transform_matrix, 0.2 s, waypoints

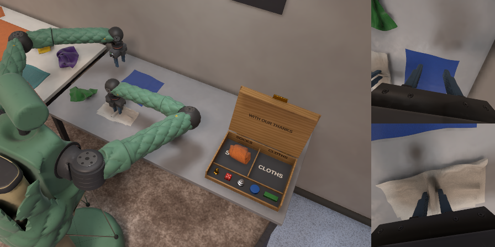R 640 33 814, 0 0 -100, -4 -100 0, 25. L 898 157 951, 0 0 -100, 99 -13 0, 51. Base. Camera -353 -814 2258, 58 23 -78, 42 -91 4
right matrix: 0.999 -0.035 0.002 0.640 -0.035 -0.999 0.000 0.033 0.002 0.000 -1.000 0.814; gripper: 0.025
left matrix: 0.126 0.992 0.001 0.898 0.992 -0.126 0.000 0.157 0.001 0.001 -1.000 0.951; gripper: 0.051
base: 0.000 0.000 0.000

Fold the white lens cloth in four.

right matrix: 0.999 -0.036 0.002 0.640 -0.036 -0.999 0.000 0.032 0.002 0.000 -1.000 0.812; gripper: 0.018
left matrix: 0.126 0.992 0.001 0.898 0.992 -0.126 0.000 0.157 0.000 0.001 -1.000 0.951
